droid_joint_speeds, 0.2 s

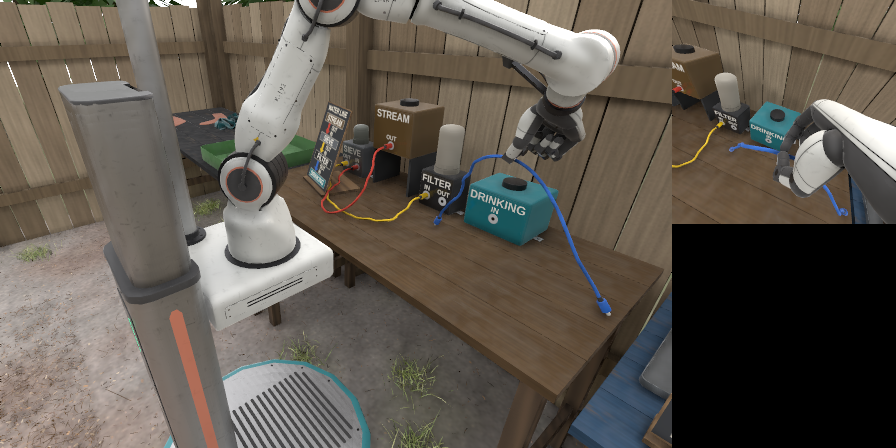R joints 47 21 89 24 80 -82, 575 -280 302, -1 42 -91, 100 4 1, 0, tips 25 56 155, 27 77 157, 9 64 89, -14 62 79, -31 60 72. Torso joints 527. Base. Camera -252 -659 579, 55 69 -48, 78 -63 -1

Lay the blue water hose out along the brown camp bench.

[0.22, -0.34, 0.49, 0.00, 0.05, -0.29, 1.00, 0.000, 0.000, 0.000, 0.000, 0.000, 0.000, 0.000, 0.000, 0.000, 0.000, 0.000, 0.000, 0.000, 0.000, 0.000, 0.000, 0.000, 0.000, 0.00]
